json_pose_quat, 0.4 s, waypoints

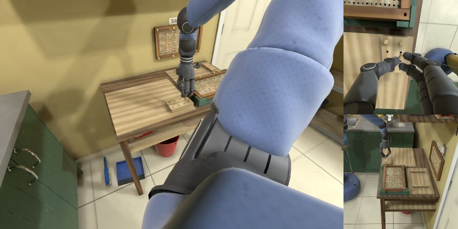R 347 -737 108, 0 0 -100, -80 60 0, 0, tips 0 -13 176, 15 15 179, -15 5 176. Base. Head -63 42. Camera 90 -82 582, 34 -66 -67, -89 -45 0
{"arm": {"position": [0.347, -0.737, 0.108], "rotation": [0.001, 0.449, -0.893, 0.002], "gripper": 0.000, "thumb": [0.000, -0.013, 0.176], "index": [0.015, 0.015, 0.179], "middle": [-0.015, 0.005, 0.176]}, "base": [0.000, 0.000, 0.000], "head": [-1.099, 0.729]}

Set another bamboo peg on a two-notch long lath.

{"arm": {"position": [0.305, -0.791, 0.132], "rotation": [0.024, 0.449, -0.893, -0.018], "thumb": [0.000, -0.007, 0.174], "index": [0.015, 0.005, 0.176]}}
